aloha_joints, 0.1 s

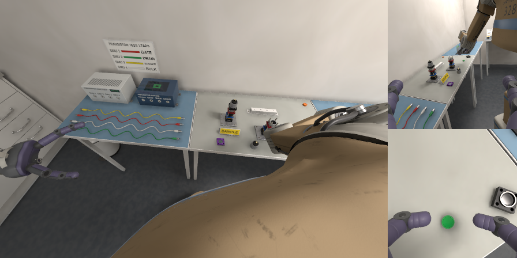R joints 25 22 95 89 53 -76 4, 76 -755 80, 18 -47 -87, -94 -33 -1, 48, tips 0 -33 130, 0 32 131. L joints 58 44 -50 73 -79 58 100, 376 158 332, -23 -97 -7, -96 23 -12, 126, tips 0 75 146, 0 -74 147. Torso joints 637. Base. Camera 78 -37 646, 50 -29 -81, -50 -87 0
[1.011, 0.764, -0.876, 1.277, -1.382, 1.014, 1.753, 1.00, 0.000, 0.075, 0.146, 0.000, -0.074, 0.147, 0.432, 0.386, 1.661, 1.555, 0.930, -1.335, 0.070, 0.38, 0.000, -0.033, 0.130, 0.000, 0.032, 0.131, 0.637, 0.000, 0.000, 0.000]

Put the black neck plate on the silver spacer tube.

[1.011, 0.764, -0.876, 1.277, -1.382, 1.014, 1.753, 1.00, 0.000, 0.075, 0.146, 0.000, -0.074, 0.147, 0.492, 0.498, 1.842, 1.379, 0.776, -1.135, 0.142, 0.39, 0.000, -0.033, 0.130, 0.000, 0.032, 0.131, 0.637, 0.000, 0.000, 0.000]
